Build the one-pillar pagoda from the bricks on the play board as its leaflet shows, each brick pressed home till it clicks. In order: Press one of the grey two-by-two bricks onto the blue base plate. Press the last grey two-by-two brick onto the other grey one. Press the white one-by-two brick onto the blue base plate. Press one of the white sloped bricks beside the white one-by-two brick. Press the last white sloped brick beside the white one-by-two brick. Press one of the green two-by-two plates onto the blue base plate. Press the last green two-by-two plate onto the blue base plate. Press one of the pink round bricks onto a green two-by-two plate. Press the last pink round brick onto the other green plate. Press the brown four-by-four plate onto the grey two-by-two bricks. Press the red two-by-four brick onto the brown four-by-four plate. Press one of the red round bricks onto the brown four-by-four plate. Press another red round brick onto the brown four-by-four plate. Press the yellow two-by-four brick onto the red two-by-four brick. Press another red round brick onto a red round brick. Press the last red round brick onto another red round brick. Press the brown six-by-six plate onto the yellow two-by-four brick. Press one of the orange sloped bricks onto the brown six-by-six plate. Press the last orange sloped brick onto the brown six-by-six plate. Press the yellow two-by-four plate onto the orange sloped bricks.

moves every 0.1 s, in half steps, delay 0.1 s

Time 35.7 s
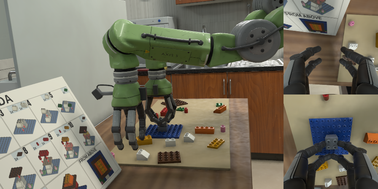C512 R511572504501600500597499477025t518482647i518523647m482506642r482495642e587514514 L489561433500600500525500597049t518533646i518467646m482467646r482533646e566505429

R506512501
R506518501
R507520502500500497500t500524489i500463483m500482490r500517490
R507516502
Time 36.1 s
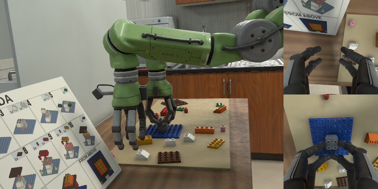C512 R511573504501600501597499477025t518483646i518523647m482506642r482496642e587513514 L489561432500600500525500597049t518533646i518467646m482467646r482533646e566505429

Ri500462482m500481489r500518489
R507508502
R506502501498500501500
R506502501
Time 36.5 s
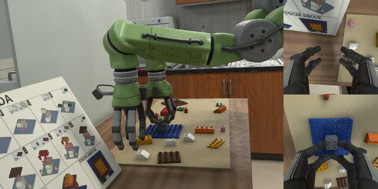C512 R511573504501600501597499477025t519482647i518523647m482506642r482496642e587513514 L489562433500600500525500597049t518533646i518467646m482467646r482533646e566505429

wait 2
R504500502t500513495i500480493m500490495r500510495
Rt500501500i500500501m500499500r500501500
R504500502t500499500i500501500m500501500r500499500
Rt500499500i500501500m500501500r500499500
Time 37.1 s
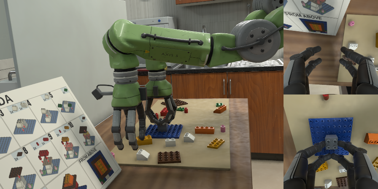C512 R511573504501600501597499477028t519480647i518525647m482507643r482494642e587514514 L489562432500600500525500597049t518533646i518467646m482467646r482533646e566505429

R504496502t500499499i500501499m500501499r500498499
R503488500t500498500i500502500m500502500r500498500
R503480500t500492499i500508499m500514502r500486502
R503474500t500487500i500512500m500521504r500478504
